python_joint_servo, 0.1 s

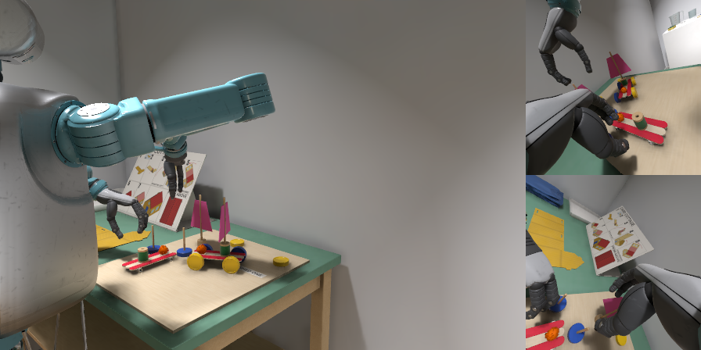R joints 121 51 -117 126 60 -55 69, 492 -167 202, 1 1 -100, 95 31 2, 55, tips 15 12 124, 21 82 126, 4 82 126. L joints 58 25 -70 109 59 -50 15, 404 -69 96, -15 -30 -94, -47 86 -20, 39, tips 15 -20 124, 21 -73 125, 4 -74 125. Torso joints 262. Base. Camera -543 -697 462, 95 24 -18, 25 -97 0
right.servo_j([2.117, 0.892, -2.039, 2.191, 1.039, -0.961, 1.200])
right.gripper.move(0.055)
right.move_thumb(0.015, 0.012, 0.124)
right.move_index(0.021, 0.082, 0.126)
right.move_middle(0.004, 0.082, 0.126)
left.servo_j([1.014, 0.444, -1.228, 1.908, 1.022, -0.871, 0.270])
left.gripper.move(0.039)
left.move_thumb(0.015, -0.020, 0.124)
left.move_index(0.021, -0.073, 0.125)
left.move_middle(0.004, -0.074, 0.125)
torso.move(0.262)
base.move(0.000, 0.000, 0.000)

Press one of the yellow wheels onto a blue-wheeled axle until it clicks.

right.servo_j([2.184, 0.992, -2.052, 2.066, 1.320, -0.833, 0.720])
right.move_index(0.021, 0.081, 0.126)
right.move_middle(0.004, 0.081, 0.126)
left.servo_j([0.991, 0.370, -1.263, 1.877, 0.984, -0.832, 0.268])
left.move_index(0.021, -0.074, 0.125)
torso.move(0.260)
